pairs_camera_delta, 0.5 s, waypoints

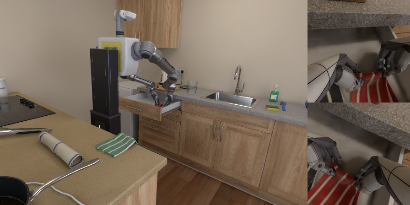R 116 34 2023, -57 81 -14, 45 45 78, 0, tips 17 42 134, 25 58 135, 6 58 135, -11 53 132. L 44 23 2071, 8 84 -54, -45 -45 -77, 0, tips 18 -44 133, 25 -59 135, 7 -59 135, -11 -54 132. Base. Camera 1400, 4 -96 -28

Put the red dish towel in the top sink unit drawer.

R: position x=+2 y=-2 z=+1 rotation rx=+1.7 ry=+0.4 rz=-1.1 grip=+36 thumb thumb_x=-3 thumb_y=-19 thumb_z=+0 index index_x=-1 index_y=+20 index_z=+0 middle middle_x=+0 middle_y=+18 middle_z=+0 ring ring_x=+0 ring_y=+24 ring_z=+0 | L: position x=+3 y=-4 z=+1 rotation rx=+1.5 ry=+0.5 rz=-1.3 grip=+36 thumb thumb_x=-3 thumb_y=+21 thumb_z=+1 index index_x=+0 index_y=-19 index_z=+0 middle middle_x=+0 middle_y=-17 middle_z=+0 ring ring_x=+0 ring_y=-21 ring_z=+0 | base forward=+0 left=+0 turn_left=+0.0
